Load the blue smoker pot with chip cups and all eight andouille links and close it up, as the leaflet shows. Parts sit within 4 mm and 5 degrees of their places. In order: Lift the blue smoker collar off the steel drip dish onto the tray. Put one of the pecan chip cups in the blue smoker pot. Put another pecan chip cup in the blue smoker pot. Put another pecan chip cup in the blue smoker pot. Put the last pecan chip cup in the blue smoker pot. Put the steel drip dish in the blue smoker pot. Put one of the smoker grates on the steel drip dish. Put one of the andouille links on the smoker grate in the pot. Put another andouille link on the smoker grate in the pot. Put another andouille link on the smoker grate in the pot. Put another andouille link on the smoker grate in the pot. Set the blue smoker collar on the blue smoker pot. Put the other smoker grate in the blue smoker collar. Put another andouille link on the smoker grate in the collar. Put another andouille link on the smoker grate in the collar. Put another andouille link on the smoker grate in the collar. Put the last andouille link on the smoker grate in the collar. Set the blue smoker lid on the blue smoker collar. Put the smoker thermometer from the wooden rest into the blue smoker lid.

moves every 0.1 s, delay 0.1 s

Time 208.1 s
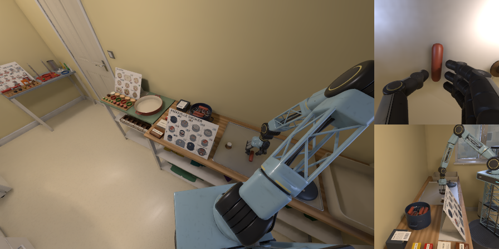C548 R632720379500600500411500546038t500469676i530529678m500530679r470529678e624548328

R500506500
R499502500
hold
hold
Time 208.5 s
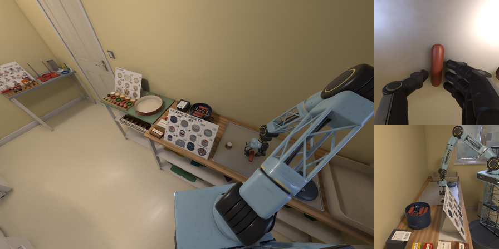C548 R632724378500600500411500546039t500468676i530530678m500530679r470530678e625550331

Rt500504500i500496500m500495500r500497500
Rt500505500i500494500m500494500r500493500
Rt500505500m500494500r500490500
Rt500505500i500494500m500494500r500495500
Rt500505500i500495500m500494500r500496500
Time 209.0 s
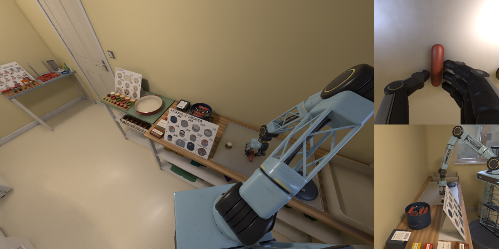C548 R632724378500600500411500546030t500472676i530525678m500525679r470524678e624550331

Rt500501500i500499500m500499500r500501500
Rt500503499i500499499m500498499r500499500
Rt500506498i500498499m500497498r500498499
Rt500508497i500496498m500495498r500496499
hold
